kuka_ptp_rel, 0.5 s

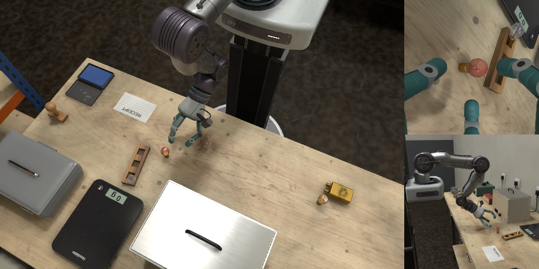R joints 10 87 131 -88 62, 414 -61 76, 76 -13 -64, 14 -92 36, 50, tips 0 -32 123, 27 16 123, -28 16 123. Torso joints 884. Camera 731 205 875, -40 -23 -89, -45 89 -3

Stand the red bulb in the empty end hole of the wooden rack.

PTP_REL {A1 2.50, A2 3.74, A3 -14.08, A4 10.27, A5 -0.04}
GRIP(39.9)
SET_thumb({thumb_x 0.0, thumb_y 3.1, thumb_z 0.3})
SET_index({index_x -3.4, index_y -1.4, index_z 0.4})
SET_middle({middle_x 3.1, middle_y -2.5, middle_z -0.1})
